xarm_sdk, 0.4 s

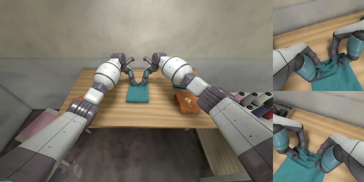R 855 -62 38, -51 33 -79, 85 5 -52, 9, tips 20 43 153, 30 71 155, 6 75 154. L 852 26 37, -51 -33 -79, -85 7 52, 9, tips 21 -44 152, 30 -72 155, 6 -75 154. Base. Head 0 48. Camera 189 0 672, 67 0 -74, 0 -100 0
right.set_servo_cartesian([855.0, -62.1, 38.2, -146.6, -18.2, 82.1])
right.set_gripper_position(65)
right.move_thumb(20.5, 43.4, 152.7)
right.move_index(30.0, 70.8, 155.0)
right.move_middle(5.8, 74.8, 154.3)
left.set_servo_cartesian([852.4, 26.4, 36.9, 146.6, -18.6, -82.6])
left.set_gripper_position(64)
left.move_thumb(21.1, -43.9, 152.3)
left.move_index(29.9, -71.6, 154.8)
left.move_middle(6.1, -74.8, 153.5)
base.move(0.0, 0.0, 0.0)
head.move(0.0, 48.0)

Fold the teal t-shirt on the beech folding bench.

right.set_servo_cartesian([857.3, -62.1, 40.4, -146.6, -18.1, 82.1])
right.set_gripper_position(165)
right.move_thumb(21.6, 36.0, 153.0)
right.move_index(29.8, 80.0, 154.4)
right.move_middle(5.9, 80.7, 154.9)
left.set_servo_cartesian([855.2, 26.5, 38.9, 146.6, -18.6, -82.6])
left.set_gripper_position(167)
left.move_thumb(21.4, -36.0, 153.6)
left.move_index(30.0, -80.3, 154.4)
left.move_middle(6.0, -79.9, 154.7)
